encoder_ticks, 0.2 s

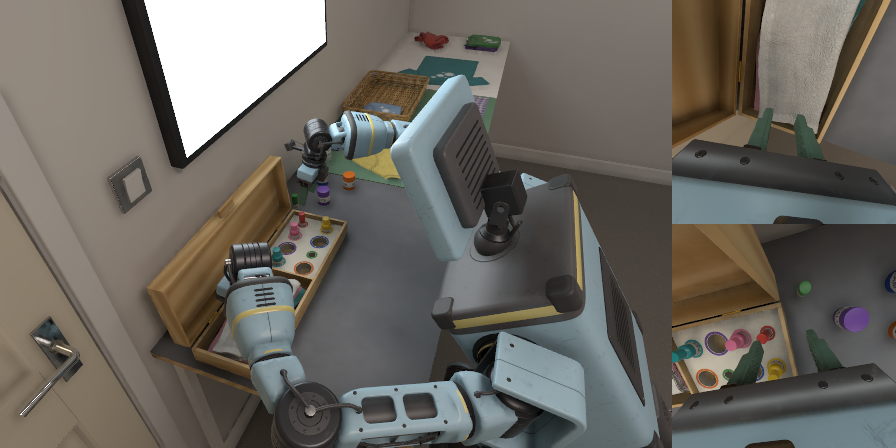R joints 140 35 -95 69 -86 87 -147, 681 -270 115, 20 1 -98, 1 -100 -1, 61. L joints 136 37 -86 89 87 -91 -38, 625 208 116, 25 0 -97, -97 -1 -25, 31. Torso joints 260. Base. Camera 205 697 899, 28 -71 -64, -93 -36 -2
3644,2446,965,2831,1069,3037,379,61,3599,2472,1066,3058,3038,1009,1617,31,260,0,0,2048

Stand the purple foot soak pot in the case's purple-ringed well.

3639,2493,970,2817,1064,3039,318,63,3599,2472,1066,3057,3038,1009,1616,31,260,0,0,2048
